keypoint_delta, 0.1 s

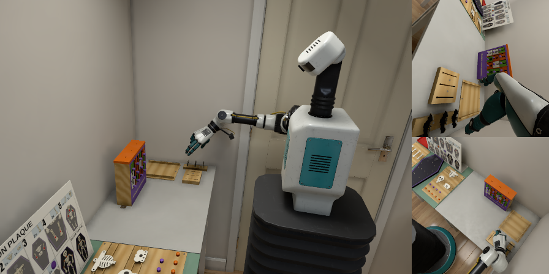R -19 678 1431, -43 86 29, -61 -3 -79, 96, tips 15 -12 123, 23 106 124, 7 106 125, -10 40 66, -22 39 60. Base. Camera 831, 2 39 92, 100 -5 0

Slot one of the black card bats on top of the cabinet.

R499501501506502499501501502t500503501i500498501m500498500l500500499
